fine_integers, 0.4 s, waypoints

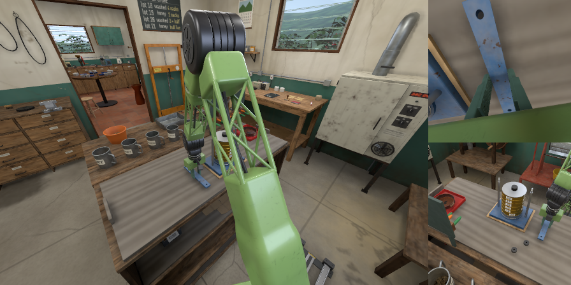R 676 168 34, 0 0 -100, -51 86 0, 31. Base. Head -10 33. Camera 28 179 681, 83 -15 -54, -18 -98 0
67591,16848,3382,8379,-30252,-14,3144,0,0,0,-1763,5761

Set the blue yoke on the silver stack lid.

68251,14222,15815,14667,-27754,-13,116,3,1,0,-1768,5762
